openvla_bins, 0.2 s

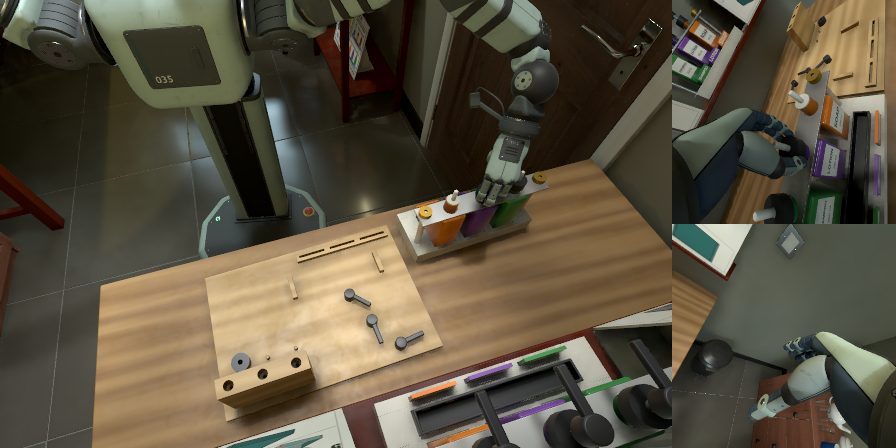R -618 -76 425, 4 54 84, -22 83 -52, 81, tips 13 -10 103, 18 89 104, 3 90 105, -11 90 102. L 289 -65 733, 3 53 85, 34 -80 49, 28, tips 15 -18 105, 20 -59 105, 5 -59 105, -8 -34 55. Base. Camera 1536, -3 -54 -84

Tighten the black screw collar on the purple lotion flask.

129 128 128 128 128 128 255 128 128 128 128 128 128 128 128 128 128 128 128 129 128 129 128 130 132 35 130 119 124 128 133 127 128 132 126 128 128 127 128 128 128
